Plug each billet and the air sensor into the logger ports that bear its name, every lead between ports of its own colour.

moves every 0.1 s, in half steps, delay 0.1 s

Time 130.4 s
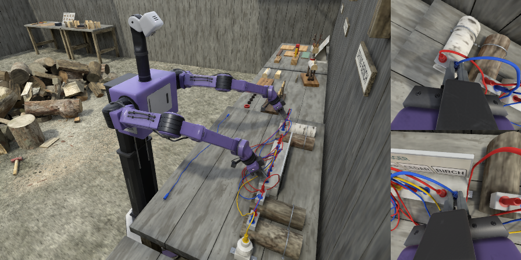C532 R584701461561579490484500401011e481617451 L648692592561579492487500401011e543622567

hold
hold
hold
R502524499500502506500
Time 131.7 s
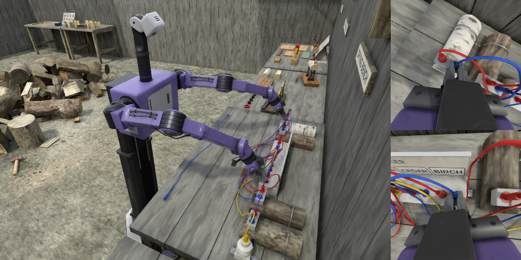C532 R584701462560579486477500403011e481615452 L648693593561579492487500401011e542620566

hold
hold
R500496500499500498511 L499494498499500498512
hold
hold
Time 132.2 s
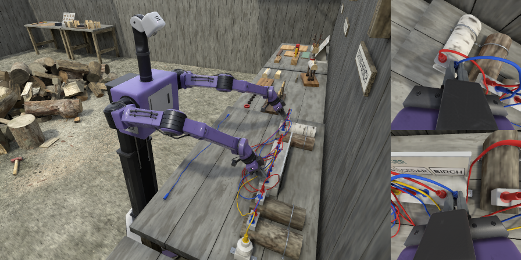C532 R584701462560579486477500403022e481615452 L649692592561579492487500401023e542620565

R497500499
hold
hold
hold
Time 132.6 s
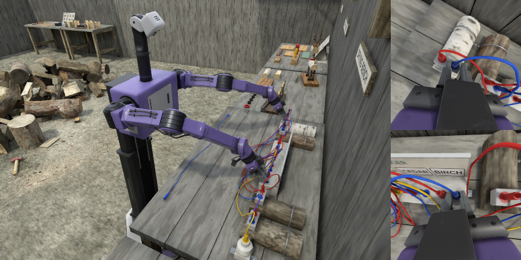C532 R584701461561578486477500403022e481614452 L648692592562578492487500401023e542620565

hold
R477472506501500502500 L479474505
R453446510499498504500 L458450508503504501500
R424424512495492510500 L434432517510510505500
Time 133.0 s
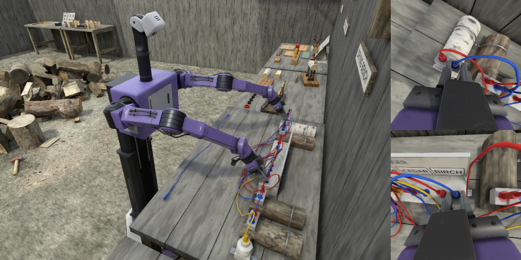C532 R580696462560579486478499402022e479610450 L645688593561579492486500401023e541617563

R404424510490486520500e449410463 L419430524520518510500
R398438506486480528500 L418442533529524515500
R403456502484478533500 L424460537534530518500
R411474499485476535500 L432478541534532520500
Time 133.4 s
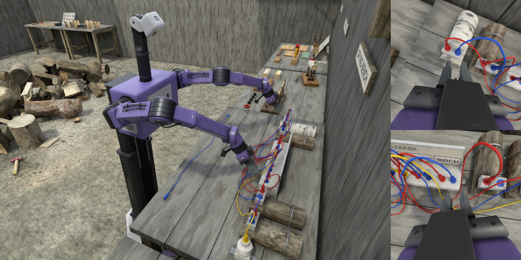C532 R566687463552584486487491401022e472597445 L634679597556583495475511404023e536607557

R414484496485476535503 L435488544534532520500
R411492495485476535500e469476479 L433496545534532520500
R410496491485476535500e472480480 L434500546536532519503
R409502489483476536500e475484483 L434504548536532519500
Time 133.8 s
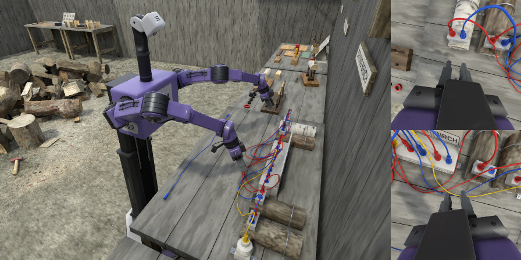C532 R553685462538591484502481402025e466592441 L623678604546589503457525413026e534603555

R411506488483476536500 L438510547536532519500
R412508490483476536500 L439514549536530519500
R412508490485476535500 L441516548536530519500
R411506489485476535500 L441514548534532518500e490494489
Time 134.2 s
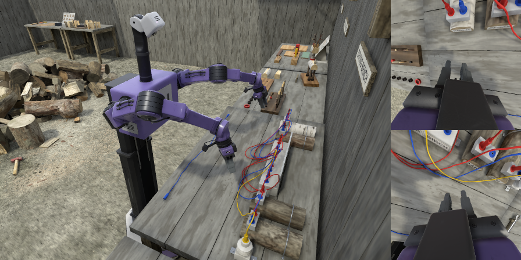C532 R537686460521595478522474406025e463589440 L612680612537592515437537431026e532603552

R411508488485478535503 L441514548534532518500e490494489
R411508488482476534500 L441514548534532518500e490496489
R414508490482476534500 L441514548536530519503e488502483
R414508490483476536500 L442514548536530519500e487504481
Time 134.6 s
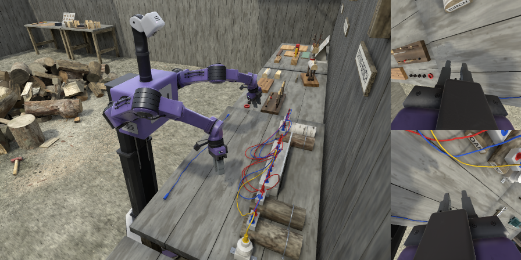C532 R525687458509595472537470412028e461586440 L604682619532592524424540448028e530602550

R413506488483478536500 L442514546536530519500e487506481
R413506488485478535500 L442514546536532517500e487506481
R414506490484476533500 L442514546534532518500e488504483
R416506489484476533500 L441514548534532518500e489486493
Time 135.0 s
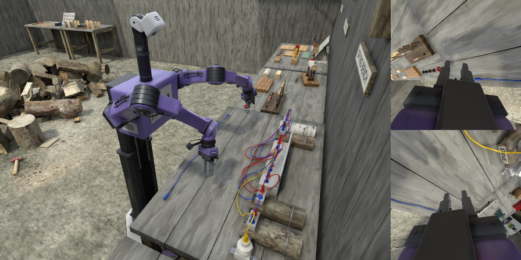C532 R511688456496593463553471420028e460584440 L594684626528589537413540471029e528603547

R414508490483476536500 L442514546534530518500e494474506
R416506491483478536500 L442514546536530517500e492470507
R416506491483478536503 L442514546536530519500e494476506
R416506491484478533500 L442514546536532519500e496478506
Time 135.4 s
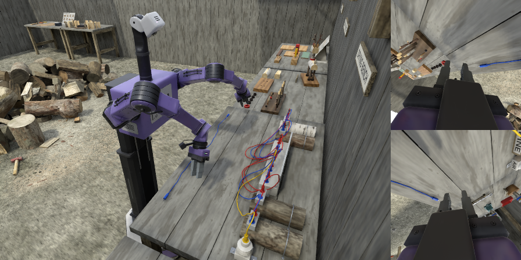C532 R498689454484587453568475431031e460582443 L585687633527583548406534494029e527598548

R418506490484478533500 L443512543534530518503
R425506490487480530500e511498513 L447512542531528517500e509450544
R433506491488482525500e513502512 L452512540528524514500e516400613
R440506493489482523500e513504512 L457514534526522514500e516390645
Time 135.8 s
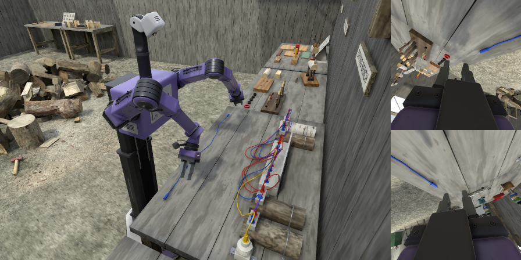C532 R486690452476579444579482441031e462581445 L576688640528576558404524514032e528591555

R437508494488482525500e519506519 L457518530526524514500
R430512495485480529500e528510524 L454522531529528515500
R423520493485478531500 L452530534533530516500
R421530492485478531500 L452536534532530514500
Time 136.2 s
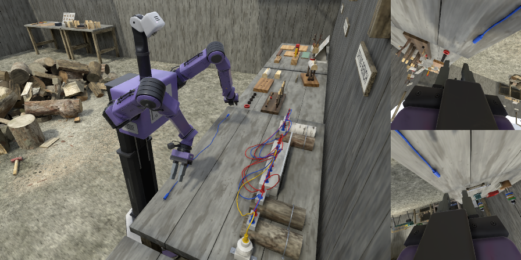C532 R475692452472571435587490452031e465583448 L569692646530569565406512530032e531580575

R429544491488482527500 L458550532528526514500
R440556493490486520500 L465558527520520510500
R461558497494492515500e546560516 L479560518513512506500
R480554498496494508500e537556508 L488550508508506504500
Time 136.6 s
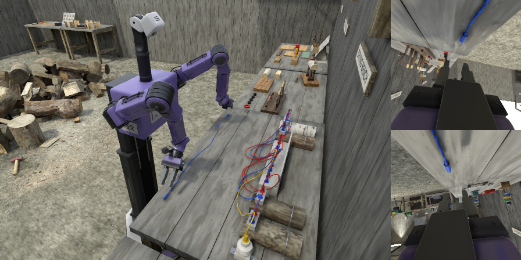C532 R464701450469562428592500460031e473590453 L562702650535562570410501543032e537588581

R493538498 L496534501
hold
hold
hold
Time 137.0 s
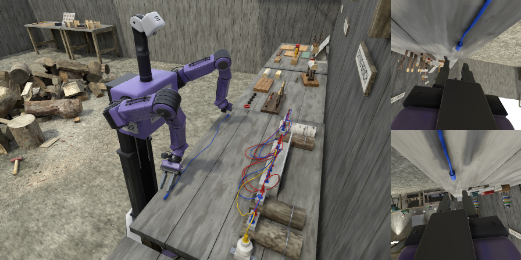C532 R464705450469562427592500461031e476595454 L562705650535562571410500544032e540593581

hold
hold
R500500500
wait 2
R501518504500502500495 L497518499500504500494
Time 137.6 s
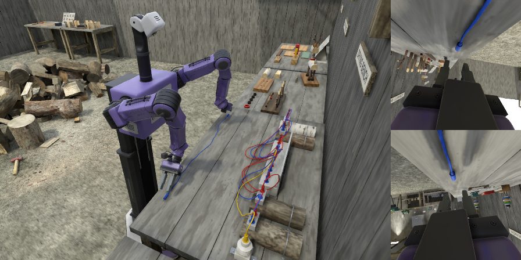C532 R464705450469562427592500461031e476595453 L562705650534562571410500544032e540593581

R505536507500504500491 L499538496500508500491
R507552508 L498554494500510500500
R506554506500504500500 L501554496
R504546505e516546503 L501548497
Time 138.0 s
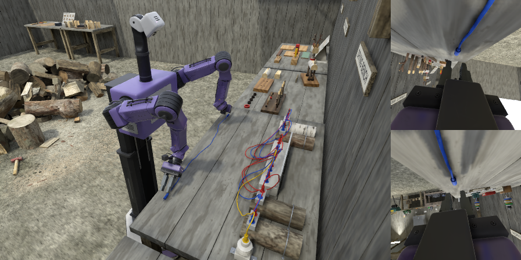C532 R464710451468561428592500460022e479601455 L562710650537562570412500547023e542598583

R501536502 L499536498500502500500
R500522500 L497522499
hold
R500504500
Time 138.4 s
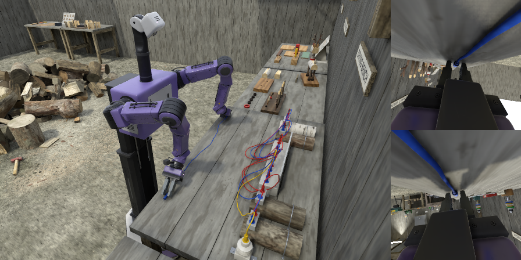C532 R465716451467561428591500459022e481606455 L562716649538561569412500548023e544603584

R500502500500500500478 L500504500498500501477
hold
hold
hold
